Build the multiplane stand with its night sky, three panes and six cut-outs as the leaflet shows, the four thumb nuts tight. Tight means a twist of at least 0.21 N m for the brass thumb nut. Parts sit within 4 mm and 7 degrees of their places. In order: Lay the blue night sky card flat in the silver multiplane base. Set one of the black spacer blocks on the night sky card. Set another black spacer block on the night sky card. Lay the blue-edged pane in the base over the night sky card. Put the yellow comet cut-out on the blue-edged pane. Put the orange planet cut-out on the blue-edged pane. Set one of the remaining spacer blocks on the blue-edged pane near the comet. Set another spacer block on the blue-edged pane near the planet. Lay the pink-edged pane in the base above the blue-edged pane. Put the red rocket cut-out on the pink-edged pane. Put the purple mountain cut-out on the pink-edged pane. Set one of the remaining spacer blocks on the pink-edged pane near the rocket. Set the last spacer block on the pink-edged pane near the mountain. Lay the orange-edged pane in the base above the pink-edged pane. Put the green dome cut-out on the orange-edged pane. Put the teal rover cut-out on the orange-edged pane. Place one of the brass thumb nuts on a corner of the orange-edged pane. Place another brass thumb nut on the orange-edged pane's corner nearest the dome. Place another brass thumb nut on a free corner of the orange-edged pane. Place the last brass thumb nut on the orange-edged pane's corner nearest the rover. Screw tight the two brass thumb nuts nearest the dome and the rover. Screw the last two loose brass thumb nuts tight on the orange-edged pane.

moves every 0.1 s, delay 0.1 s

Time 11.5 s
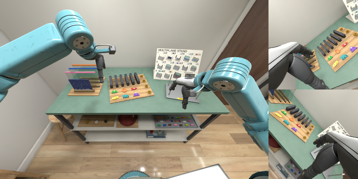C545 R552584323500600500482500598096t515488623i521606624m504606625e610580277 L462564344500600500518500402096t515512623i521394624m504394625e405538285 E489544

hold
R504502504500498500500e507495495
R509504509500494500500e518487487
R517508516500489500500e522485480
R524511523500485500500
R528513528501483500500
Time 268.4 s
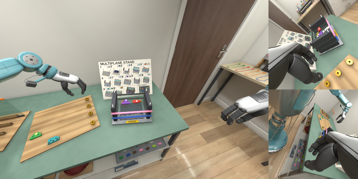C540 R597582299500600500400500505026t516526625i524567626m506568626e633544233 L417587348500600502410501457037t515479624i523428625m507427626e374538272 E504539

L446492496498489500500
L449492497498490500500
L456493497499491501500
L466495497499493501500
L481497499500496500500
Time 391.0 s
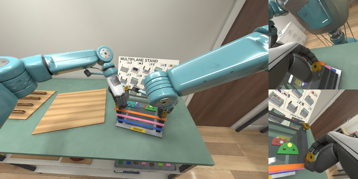C540 R533585311500600500572500570030t514523624i523568625m506569625e577505284 L481585326499600501431499572031t515476625i524430625m507430625e415534302 E504539

R500500500500447500500 L500499500500446499500
R500500500501449500500 L500499500500449499500
R501500500500454500500e544511477 L500500500500454499500e479475480
R501500500500458500500t501500500i500501500 L501500501500458500500
R500500500500463500500m500501500 L500499500500462500500e499466487
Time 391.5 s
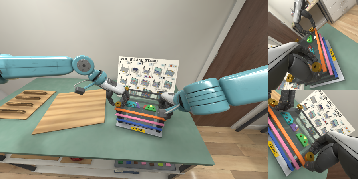C540 R533585311500600500487500599030t513523624i523568625m506569625e601508273 L480585326499600500401499487031t515476625i524430625m507430625e396526291 E504539

R500500500500467500500e521506484 L500499499500466499500
R500500501500468500500t501500500i500501501e512498486 L500500500500468499500e505480495
R501500500500468500500 L500500500499468500500e504496501
R500500500500468500500 L500500501500467500500
R500500501500467500500e512521500 L500500501500467500500
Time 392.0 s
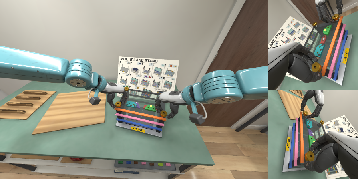C540 R533585311500600500431500573031t515523625i524570626m506570625e611510265 L480585326499600500427499432031t515476625i524430625m507430625e397514287 E504539

R500501501500466500500e513539507 L500499501501465499500
R500501500500463500500e511547511 L501500501501463499500
R500500500500461500500e503545514 L501500501500462500500
R501500500500456500500 L500500500499457500500
R501500500500450500500 L500500500500450500500
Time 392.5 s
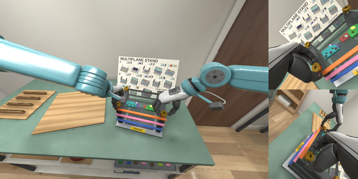C540 R533585311500600500401501514031t515523625i524570626m506570625e615528269 L480585326500600500486500401032t515477625i524430625m507430625e407510292 E504539

R499500499500447500500 L500500500500446500500
R499501499500446500500 L500500500500446500500e549498512
R500501500500445500500 L500500500500446500500
R500500500500446500500e458499526 L500500500500446500500
R500500500501454500500 L500501499500454500500
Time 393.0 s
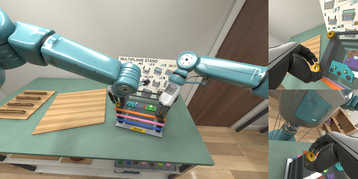C540 R533585311499600499434499425031t515523625i524570626m506570625e600537284 L480585326500600500575500434032t515477625i524430625m507430625e431509299 E504539

R500500500501465499500e471494514 L500500499500466500500
R500500500500479499500 L500500499500480500500
R500500500500492499500 L500500500500492500500
hold
hold
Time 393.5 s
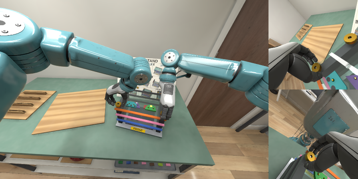C540 R533585311500600499473499404031t515523625i524570626m506570625e588535290 L480585326500600500596500473032t515477625i524430625m507430625e440513301 E504539

Rt500502500i500497500m500499500 Lt501497499i500501500
Rt500506500i500493500m500495500 Lt501494499i500505500m500504500
Lt500494500
Rt500505500i500498499m500495500 Lt500501500i500505500m500504500
Rt500503499i500496499m500499500 Li500501500m500504500
Rt501507498i499494499m500498499 Lm500504501
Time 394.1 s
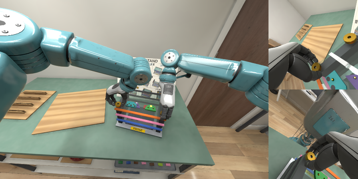C540 R532585311500600499473499404025t515526625i524566626m506566626e588535290 L480585326500600500596500473025t515474625i524434626m507433625e440513301 E504539

Rt501511497i499492498m500496498 Lt500498500i500501500m500499500
Rt501513497i499492498m500495498 Lt501493499i500503499m500501499
Ri499492498m500494498 Lt501491498i499505499m500502498
Lt501493499i499504499
Lt501493499i499504499m500503499
R500500500501506500500t502513497 L500500501500506500500t501492499
R500500500501514500500 L500500501500514500500t501491498i500505499m500504499
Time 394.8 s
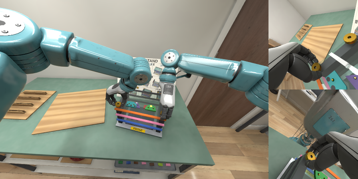C540 R533585311500600500472500404023t515527624i524565626m506566625e588535290 L480585326500600500596500472024t515474624i524436625m507435625e440513301 E504539

R500500501500528500500 L500500500500528500500e486492496
R500500501500541500500e532498483 L500500501500542500500t500490498i499505499
R500500500500549500500 L500500501500549500500m500504499
R500500501500551501500e539495473 L500500501500550500500t500489497i499506498m499505498e463494491
R500500501500551501500 L500501501500550500500t500488497
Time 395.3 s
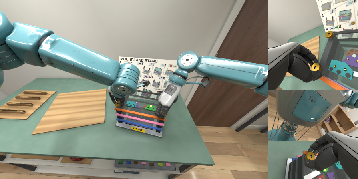C540 R532585311501600500418501442023t515528625i524565626m506566625e601535283 L480585326500600500557500418023t515474624i524437625m507436625e430509299 E504539

R501500501500551500500 L500500500500550500500m500504499
R500500502500549500500e524484473 L500500500500548500500e454508487
R500500502500545501500 L500501501500545500500
R501500501501542501500e509473482 L500501501500542500500e463508485
R501500501501539500500 L499501501499539499500
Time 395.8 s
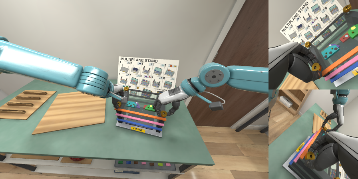C540 R532585311500600500404500527022t516528625i525565626m506565625e615528269 L481585326499600500472500404022t515474624i524437625m506436625e407512293 E504539

R501500501500537500500 L499501501499537500500
R500500501499536500500e498494500 L499501501499536500500
R500500501500536500500e498510507 L499501501500535500500
R501500502501536500500e494512512 L500500501500535499500e490518500
R501500502500537500500 L500500501500536500500e490535507
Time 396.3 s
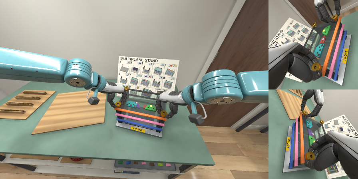C540 R532585311500600500442500582022t516528625i525565626m506565625e615521267 L481584325500600501417500444022t516473624i524436625m506436625e396515287 E504539

R501500502500539500500 L500501502499537500500e496539510
R501500502500541500500 L500501502499539500500
R501500502500545500500 L500501501499544500500
R501500502500549500500e455487527 L500501501499549500500
R501500501500551500500t499513496i498492497m500496498e451486524 L500501501499551500500t497489497
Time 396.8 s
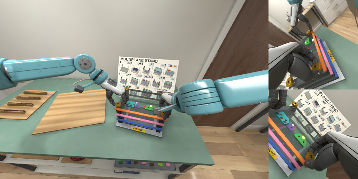C540 R533585311499600500515500599023t516527625i524564626m506565625e603520278 L481585326500600501401500515022t517473624i524436625m506436625e396532293 E504539

R501500501500551499500e453491521 L500501501499552500500
R501500501499551499500e455486514 L500501501499552501500
R501500500499551499500e454477506 L501501500499551501500
R501500500500552499500e458481503 L501501500499551501500
R501500500500550500500 L501500500500550501500
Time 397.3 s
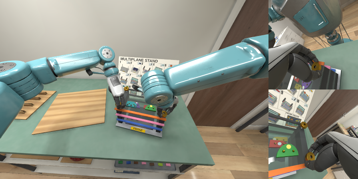C540 R533585311500600500589500545023t514526624i524563625m506565625e578512287 L480585326501600500455500589022t515472624i524435625m507435625e417537303 E504539

R501500500500541500500e482500503 L501500500500542501500e536496506
R501500500500530500500e485494499 L501500500499531501500e527490503
R501499500500516500500 L501500500499517501500
R501499500500505500500t503514497i499494499
hold
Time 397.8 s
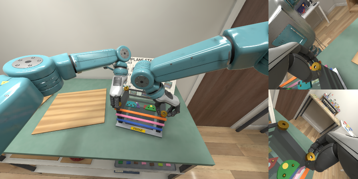C540 R533585311500600500600500490023t514526624i524563625m506565625e567509288 L480585326501600500510500600022t515472624i524435625m507434625e433534306 E504539

hold
Rt501507499i499497499m500498500 Lt500495499i499504499m500503499
Rt499500500i500500499m500499500 Lt501500500i500500501m500501500
Rt499499500i500501500m500501500 Lt500501500i500499500m500499500
Rt500499500i500502500m500502500 Lt500502500i500499500m500498500
Rt500499500i500502500m500503500 Lt499502500i500498499m500498500
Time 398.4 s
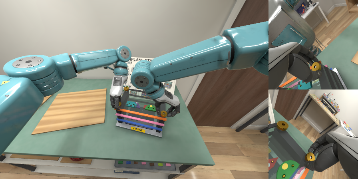C540 R533585311500600500600500490026t514524625i524564625m506565625e567509288 L480585326500600500510500600025t515473624i525434626m507433626e433534306 E504539

Rt500498500i500503500m500503500 Lt499502500i500498500m500498500
Rt500498499 Li500498500
hold
Rt500501500i500502500 Li500498500m500499500
Rt501501500i500502500m500501500 Li499499500
R500501500500499500500t501502500 L500500500500499500500t501500500
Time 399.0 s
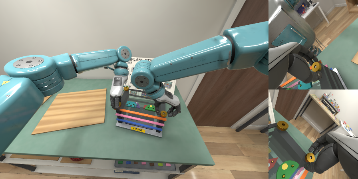C540 R533585311500600500600500490032t514522624i524568626m506569625e567509288 L481585325500600500510500600030t514476624i525431626m507431626e433534306 E504539

R500501500500496500500 L500500500500496500500
R500500500500488500500 L500500500500488500500
R500499500500477500500 L500500500500477500500
R500500500500465500500e512490493 L499500500501465500500e471498495
R500500500500454500500 L500500500501454500500
